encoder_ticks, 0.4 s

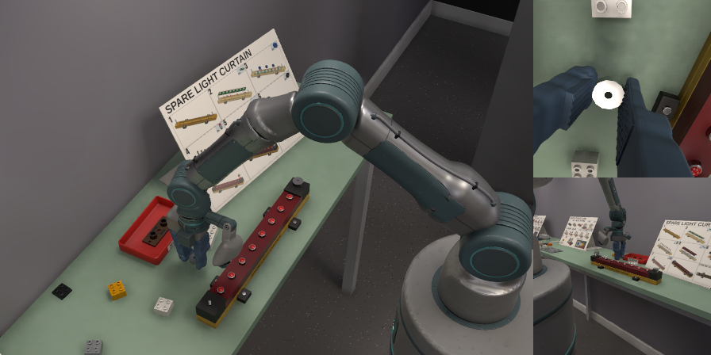R joints -10 47 94 0 39 -76, 615 97 40, 0 0 -100, -100 8 0, 24. Torso joints 245. Base. Camera 75 899 1276, 30 -64 -71, -91 -42 0
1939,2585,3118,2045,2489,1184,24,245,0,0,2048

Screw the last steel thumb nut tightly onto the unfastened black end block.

1922,2559,3143,2044,2490,1174,0,245,0,0,2048
